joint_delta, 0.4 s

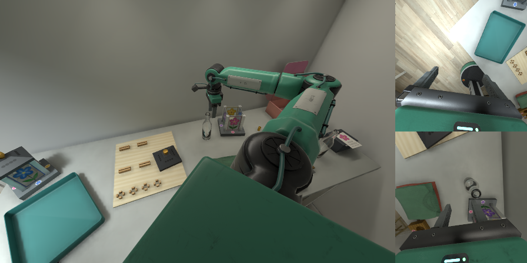R joints 97 102 -100 106 -93 87 -41, 377 -640 244, 0 -1 -100, 71 -71 0, 50. L joints 124 56 -110 91 109 -98 34, 591 382 463, 0 0 -100, 0 -100 0, 110. Torso joints 725. Base. Head -57 44. Camera 99 -70 719, 39 -60 -70, -84 -55 0

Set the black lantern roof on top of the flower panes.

R471407507551507478591500 B500500500
